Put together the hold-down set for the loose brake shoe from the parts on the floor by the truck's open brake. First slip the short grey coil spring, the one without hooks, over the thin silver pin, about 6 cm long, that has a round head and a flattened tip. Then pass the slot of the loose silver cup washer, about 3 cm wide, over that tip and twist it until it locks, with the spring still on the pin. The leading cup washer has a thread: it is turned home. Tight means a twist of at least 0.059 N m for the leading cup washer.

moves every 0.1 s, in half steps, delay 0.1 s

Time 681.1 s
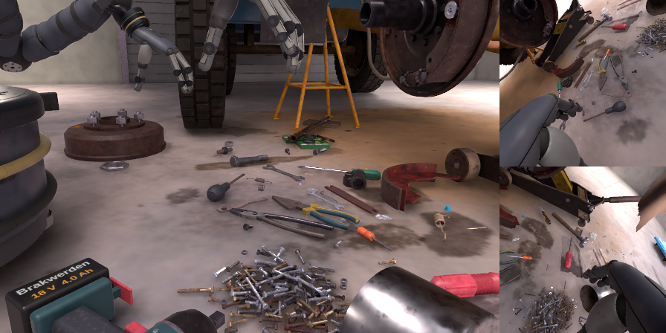C517 R499504382500600500598500481096t515488623i521606624m504606625r487607622l472604602e439464314 L450520478500600500402500519096t515512623i521394624m504394625r487393622l472396602e354502499

hold
Lm500502500
Li498500500m500519499r500511501l500502501
Li496500500m500544485r500542494l502524507
Li495500500m502556462r502564467l506554496
Lm502542456r503552448l507562468
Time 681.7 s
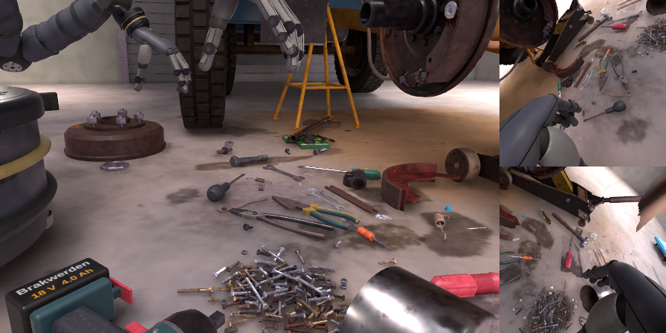C517 R499504382500600500598500481096t515488623i521606624m504606625r487607622l472604602e439464314 L450520478500600500402500519087t515512623i518395624m504426618r487421620l473410608e354502499

Li498500500m502519468r502525456l504539454
L500500500
Lm500501493l500499483
Lt500499500i499501500m500500495r500499495l501500494
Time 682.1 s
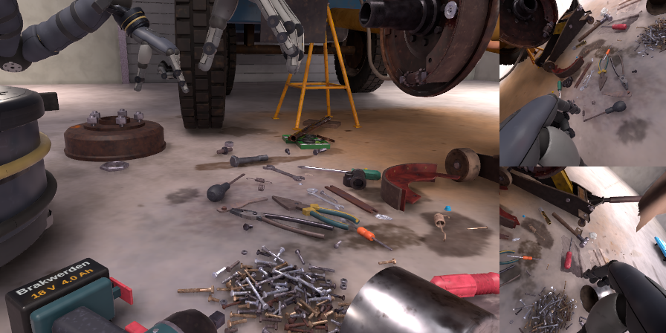C517 R499504382500600500598500481096t515488623i521606624m504606625r487607622l472604602e439464314 L450520478500600500402500519072t515512623i516395624m506456579r490460571l478461564e354502499

L511506499500498500500t500491501i499509501
L528516500500494500500t500488501i500511501
L550530499500492500500t500486499i500515496
L567542498500488500500t500488494i500513490
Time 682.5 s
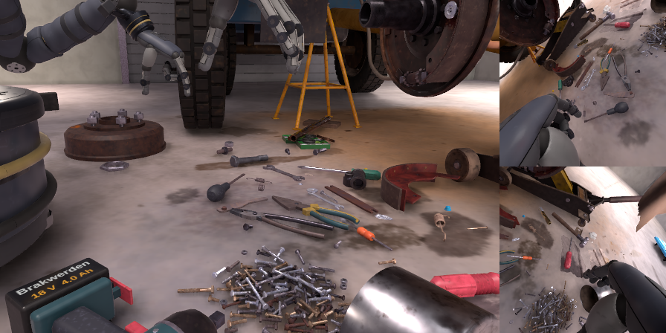C517 R499504382500600500598500481096t515488623i521606624m504606625r487607622l472604602e439464314 L454523478500600500401500516057t515502624i515405625m506456574r490460567l479461560e357502499

L579548498500486500500t500487487i501515483
L585550497501484498500t500488485i501511487
L587552498501484498500t501489488i501509492
L588554497500484500500t500496497i500502498r500500499l500500499
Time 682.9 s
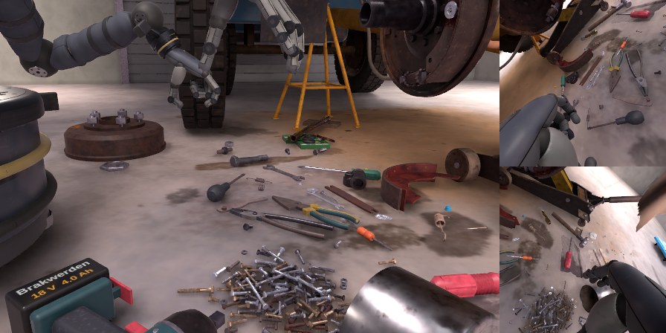C517 R499504382500600500598500481096t515488623i521606624m504606625r487607622l472604602e439464314 L471533477499600500400499506031t516486611i516423609m506456574r490460567l479461560e371505501

L588554497500484497500t501486495i502513496m500500497r500500497l500500498
L588554497500484497500t501494498i501504499m500500499r500500499l500500499
L588554497500484497500t501488495i501509497m500500498r500500498l500499498
L588552497501484498500t500504500i499495502m500500502r500500501l500500501
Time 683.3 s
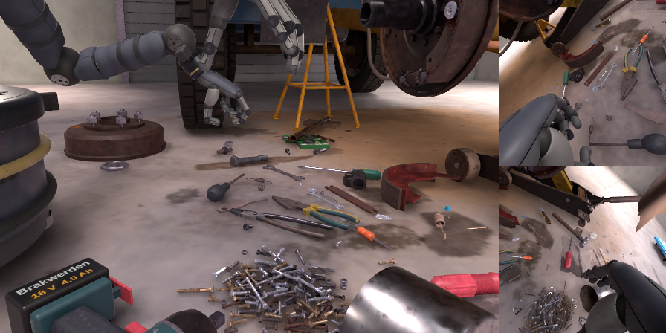C517 R499504382500600500598500481096t515488623i521606624m504606625r487607622l472604602e439464314 L489545477499600500400499494016t517475606i517432606m506456573r490460565l479461558e387510496

L586554496500484500500i499495502
L588554497498484499500
L588554497500484497500
L588552497501482498500
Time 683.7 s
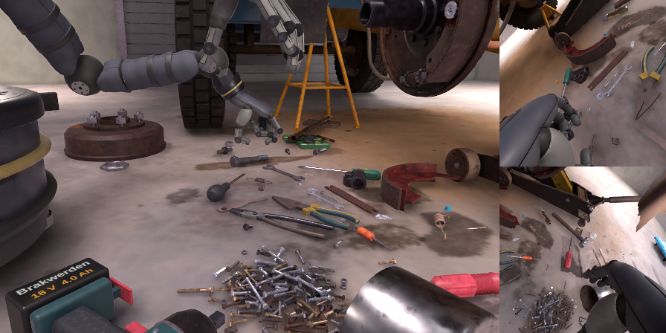C517 R499504382500600500598500481096t515488623i521606624m504606625r487607622l472604602e439464314 L508556477499600500401499483022t516479606i517427608m506456574r490460566l478461559e403514486

L583550496501484498500
L579548495500486497500
L571544496501488498500
L561536495501488498500
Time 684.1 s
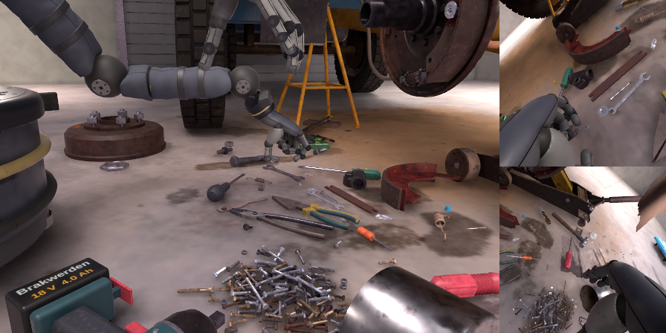C517 R499504382500600500598500481096t515488623i521606624m504606625r487607622l472604602e439464314 L525567476500600500404499472022t517479606i517427608m506456574r490460566l478461559e420514474

L549528497501490498500
L539526496498492499500
L525516497
L511506499501498498500
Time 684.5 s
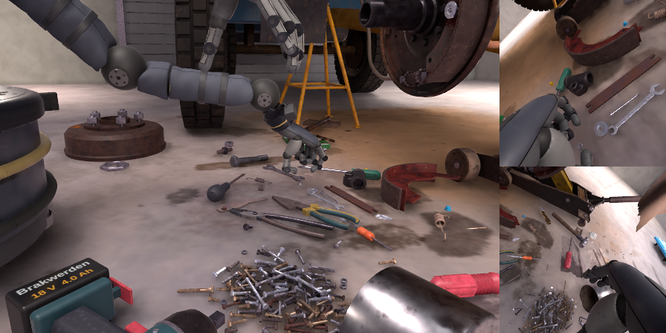C517 R499504382500600500598500481096t515488623i521606624m504606625r487607622l472604602e439464314 L535573476500600499406499466022t517479606i517427608m506456574r490460566l478461559e433509465

hold
hold
L498504499
L508514494
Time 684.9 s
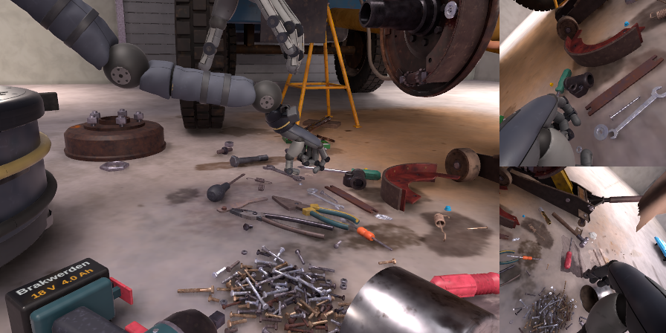C517 R499504382500600500598500481096t515488623i521606624m504606625r487607622l472604602e439464314 L536573476500600500406500465022t517479606i517427608m506456574r490460566l478461559e434508464

L517528488500500497500
L521534487501500496500
L516538490
L509532492
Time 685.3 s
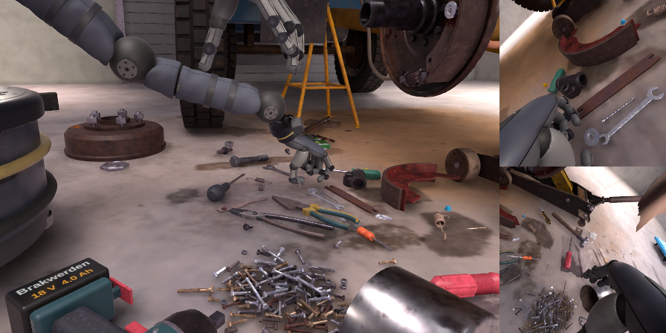C517 R499504382500600500598500481096t515488623i521606624m504606625r487607622l472604602e439464314 L539580473502600500406502465022t517479606i517427608m506456574r490460566l478461559e439505460

L501522498
L500512500
hold
hold
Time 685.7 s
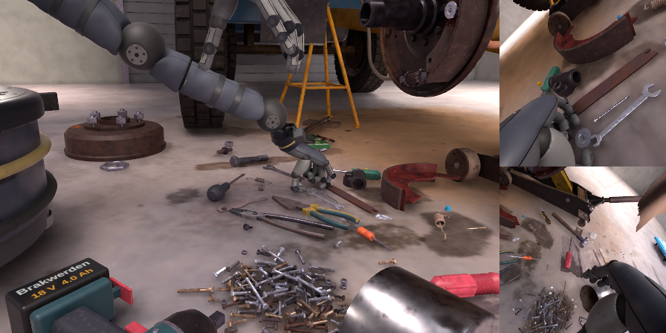C517 R499504382500600500598500481096t515488623i521606624m504606625r487607622l472604602e439464314 L540583473502600501406502465022t516479606i517428607m506456574r490460566l478461559e446498455

L497504500
Lt500496500i500504500
Lt501495500i501505500
hold
Li501505500
Li500505501
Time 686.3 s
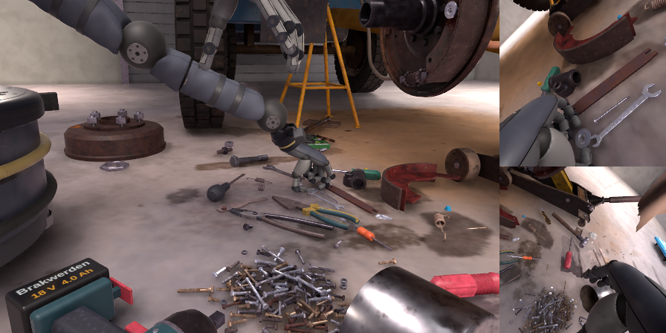C517 R499504382500600500598500481096t515488623i521606624m504606625r487607622l472604602e439464314 L540583473502600501406502465017t517476606i517432607m506456574r490460566l478461559e446498455

Lt500498501
Lt500497500
Lt500496500
L497504500t500496500i500501500
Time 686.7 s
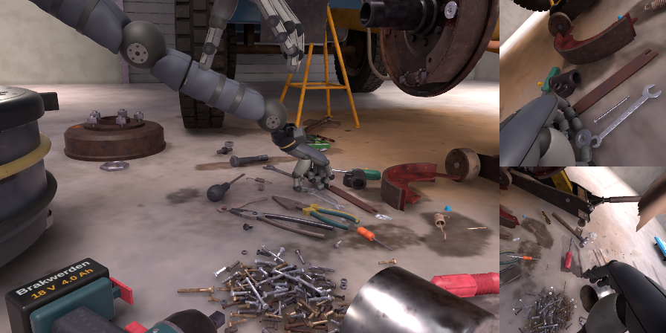C517 R499504382500600500598500481096t515488623i521606624m504606625r487607622l472604602e439464314 L540583473502600501406502465013t517474606i517435608m506456574r490460566l478461559e446498455

Lt500494498i501508497m500500499r500500499l501500499
Lt501486494i503514492m500500497r500500497l501500497
Lt502482492i504518490
L497504500500500500500t501484493m500500497r500500497
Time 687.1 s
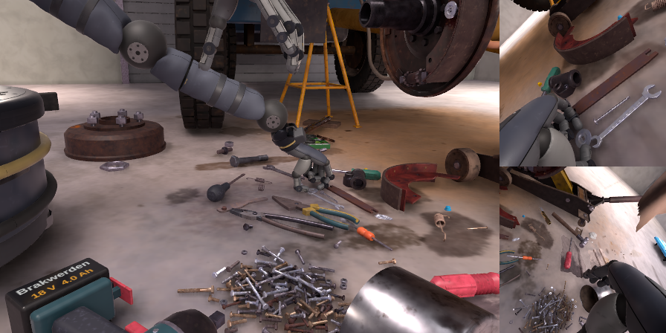C517 R499504382500600500598500481096t515488623i521606624m504606625r487607622l472604602e439464314 L540583473502600501406502465012t518473607i518435608m506456572r490460564l479461557e446498455

Li502517491m500500497r500500497l501499498
Li496516492m500500497l501499498
Lt502486494i494514493m500500497r500500497l500499498
Lt503487495i496514493m500500497r500500497l500500498
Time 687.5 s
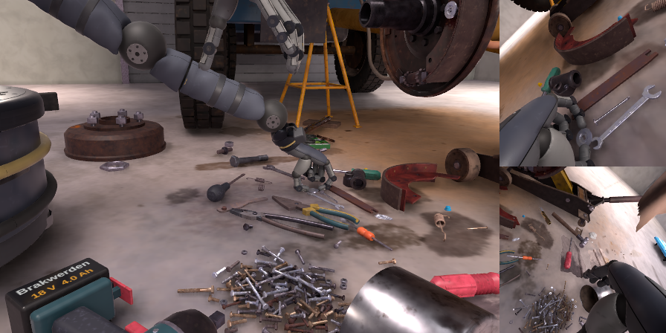C517 R499504382500600500598500481096t515488623i521606624m504606625r487607622l472604602e439464314 L540583473503600501406503466011t516472607i520435609m506456569r490460561l479460555e446498455

Lt502489495i502512494m500500497l500500498
Lt502491496i502511495m500500497r500499497l500499498
Lt501493497i502509496m500500497l500499498
Lt501494497i502508496m500499498
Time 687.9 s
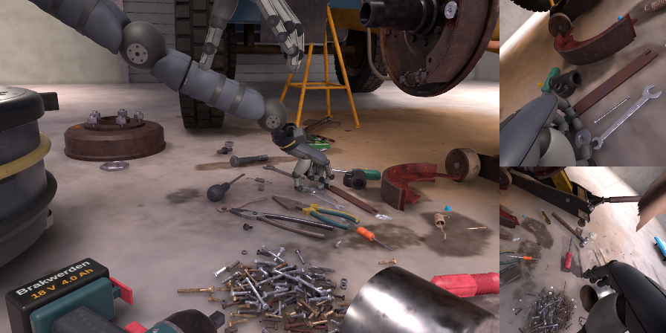C517 R499504382500600500598500481096t515488623i521606624m504606625r487607622l472604602e439464314 L540583473503600501406503466011t518472607i517436609m506456565r490459558l479459552e446498455

Lt500495497i501507496m500499498r500499499l500499499
Li501507497
Lt500495498r500499499
Lt500494497i502509496r499499499
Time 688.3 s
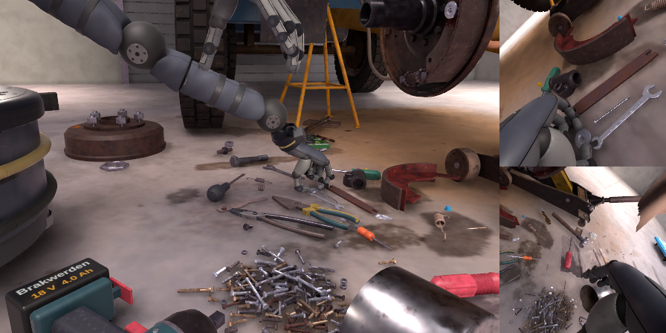C517 R499504382500600500598500481096t515488623i521606624m504606625r487607622l472604602e439464314 L540583473503600501406503466012t519472607i518436608m506455563r490458557l478458551e446498455

Lt500493497
Li501509496r500499500
L497502500
L494486501
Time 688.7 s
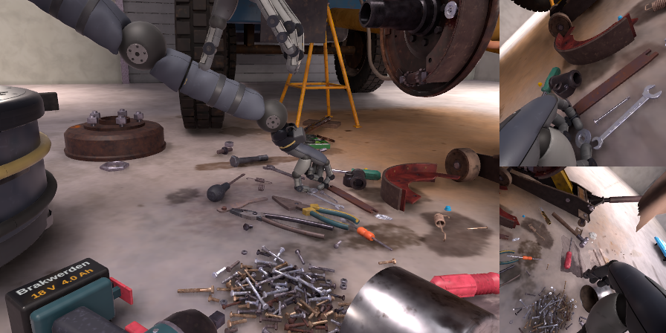C517 R499504382500600500598500481096t515488623i521606624m504606625r487607622l472604602e439464314 L540583473503600501406503466012t519472607i518436608m506455563r490458556l478458551e446498455

L492468501
L487444494500502500500
L480426486500506500500
L468430479500512500500t499494497
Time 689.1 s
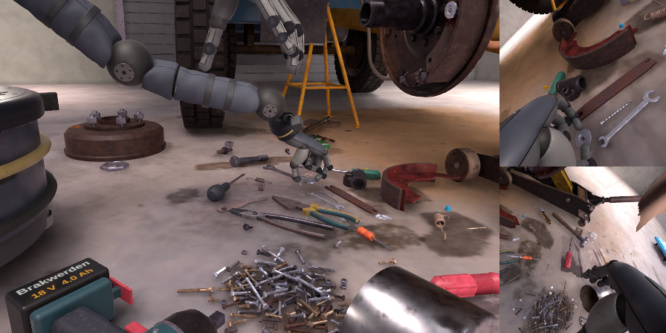C517 R499504382500600500598500481096t515488623i521606624m504606625r487607622l472604602e439464314 L538575472502600501406502467012t519472607i517436608m506455563r490457556l478458551e437507460

L454456462500524500500
L439482448499534502500
L436496442499540502500
L436500442500540503500
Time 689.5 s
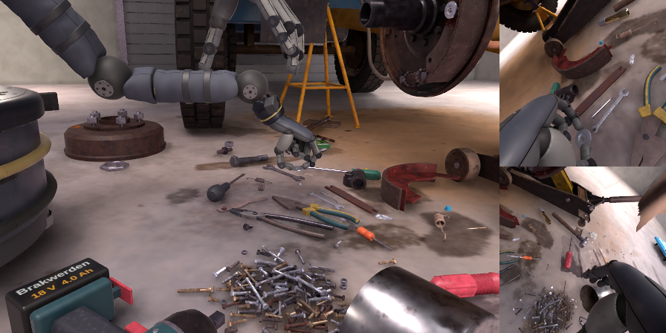C517 R499504382500600500598500481096t515488623i521606624m504606625r487607622l472604602e439464314 L527567464502600501401502485012t518472607i517436608m506455563r490457556l478458551e424515468

L437504441500540503500
L436504442499538502500i501508496
L438504444499538502500
L438504444499540502500
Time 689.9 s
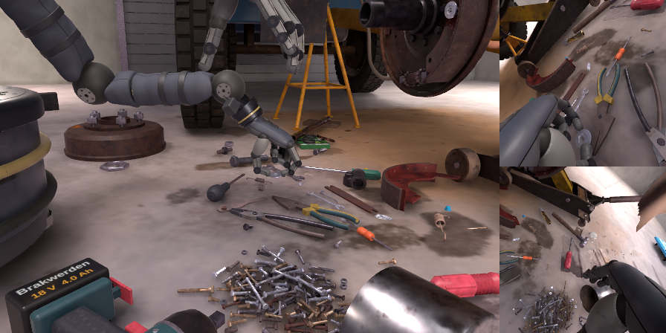C517 R499504382500600500598500481096t515488623i521606624m504606625r487607622l472604602e439464314 L514567451502600501401502513012t518472607i517436608m506455563r490457556l478458551e413518474

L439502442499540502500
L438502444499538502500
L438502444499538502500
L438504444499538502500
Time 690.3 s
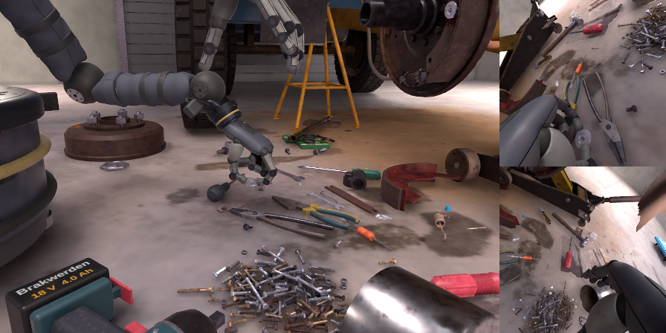C517 R499504382500600500598500481096t515488623i521606624m504606625r487607622l472604602e439464314 L500568439501600500409501541012t518472607i517436608m506455563r490457556l478458551e405519479

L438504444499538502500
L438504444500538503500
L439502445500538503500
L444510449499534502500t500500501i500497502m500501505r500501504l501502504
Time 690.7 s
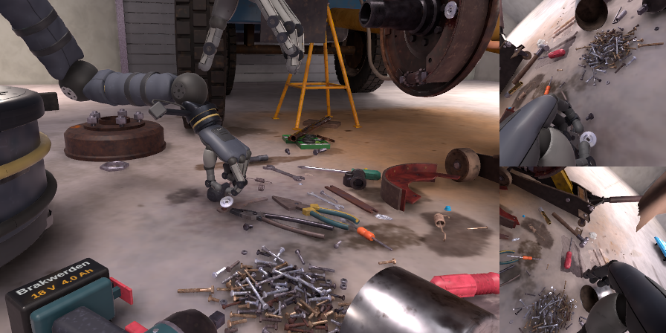C517 R499504382500600500598500481096t515488623i521606624m504606625r487607622l472604602e439464314 L487568427500600500424500565004t518468605i519442605m506455563r490457556l478458551e401518483

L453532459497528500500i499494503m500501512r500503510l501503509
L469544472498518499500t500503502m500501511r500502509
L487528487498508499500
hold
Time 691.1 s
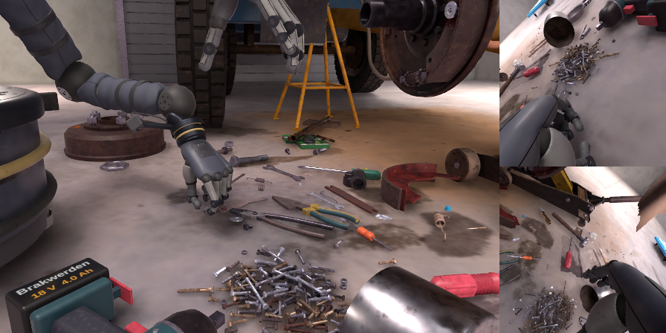C517 R499504382500600500598500481096t515488623i521606624m504606625r487607622l472604602e439464314 L478575419500600500436500577007t518469606i518437608m506457573r490460565l479461559e399518483

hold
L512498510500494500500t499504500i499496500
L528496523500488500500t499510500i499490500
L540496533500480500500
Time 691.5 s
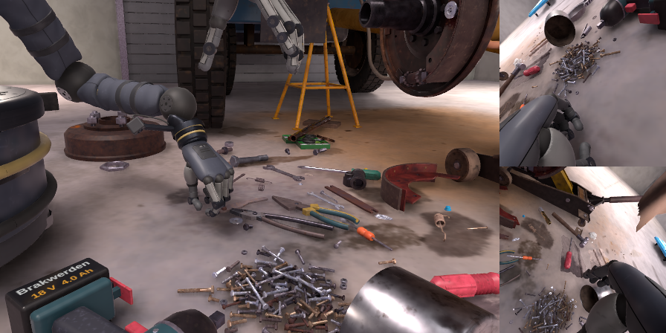C517 R499504382500600500598500481096t515488623i521606624m504606625r487607622l472604602e439464314 L480575421501600499434501575011t517471606i517435608m506457574r490460566l479461560e399518483

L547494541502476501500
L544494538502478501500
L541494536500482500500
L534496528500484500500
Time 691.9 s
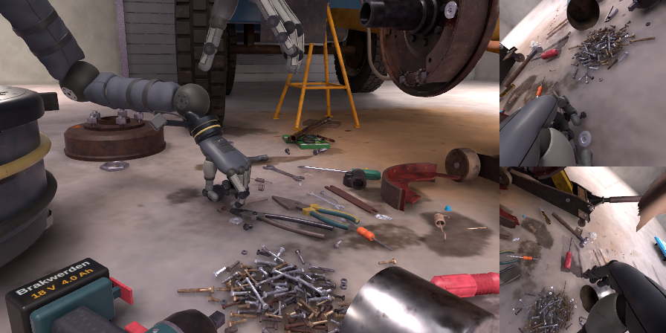C517 R499504382500600500598500481096t515488623i521606624m504606625r487607622l472604602e439464314 L489574429500600500423500564023t517479606i517427608m506457574r490460566l479461560e402518482

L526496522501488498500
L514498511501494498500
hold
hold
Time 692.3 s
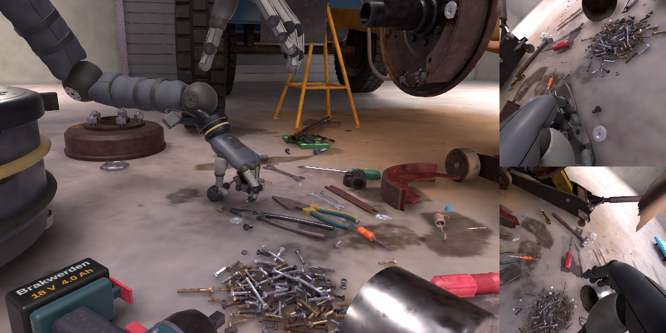C517 R499504382500600500598500481096t515488623i521606624m504606625r487607622l472604602e439464314 L494573432500600500419500559023t517479606i517427608m506457574r490460566l479461560e404518482

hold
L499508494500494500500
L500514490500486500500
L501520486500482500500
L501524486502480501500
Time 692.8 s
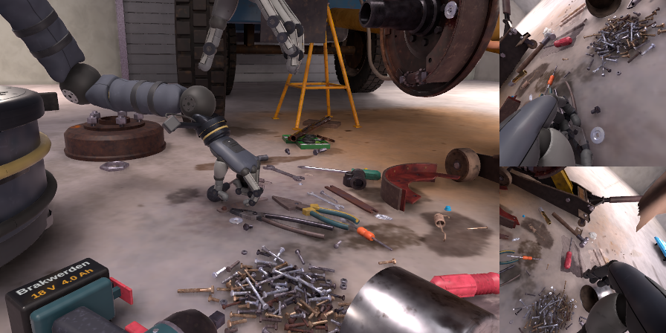C517 R499504382500600500598500481096t515488623i521606624m504606625r487607622l472604602e439464314 L494575431500600500415500553023t517479606i517427608m506457574r490460566l479461560e403519480

L500530487502482501500
L500530490500488500500
L499526494500494500500
L500522497
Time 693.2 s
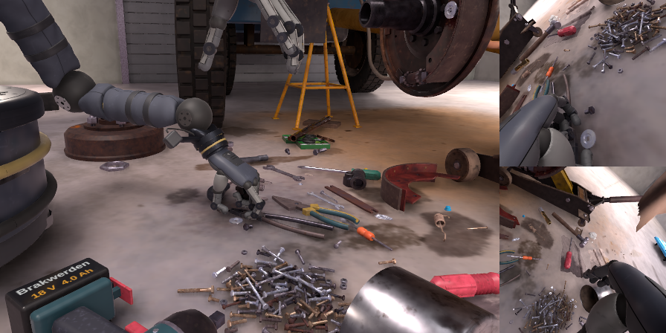C517 R499504382500600500598500481096t515488623i521606624m504606625r487607622l472604602e439464314 L494581428500600500410500544023t517479606i517427608m506457574r490460566l479461560e401523474

L500514500
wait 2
Lt500496500i500504500
Lt500495500i500505500
hold
